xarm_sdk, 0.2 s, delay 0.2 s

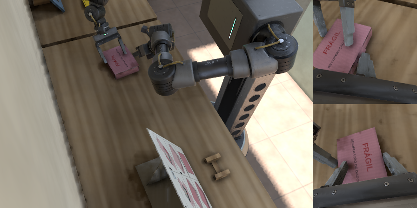R 523 -191 47, -21 62 -76, 98 18 -12, 89. L 422 -186 34, 50 -48 -72, -85 -41 -32, 0. Base. Camera 690 766 1062, -22 -52 -82, -95 32 4
right.set_servo_cartesian([523.1, -190.9, 47.5, -170.9, -39.7, 94.4])
right.set_gripper_position(687)
left.set_servo_cartesian([422.3, -186.0, 34.5, -156.0, -38.0, -79.7])
left.set_gripper_position(0)
base.move(0.0, 0.0, 0.0)

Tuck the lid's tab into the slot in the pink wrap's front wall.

right.set_servo_cartesian([520.6, -191.3, 44.3, -174.2, -40.0, 96.5])
right.set_gripper_position(683)
left.set_servo_cartesian([424.4, -186.2, 31.5, -155.9, -38.0, -79.7])
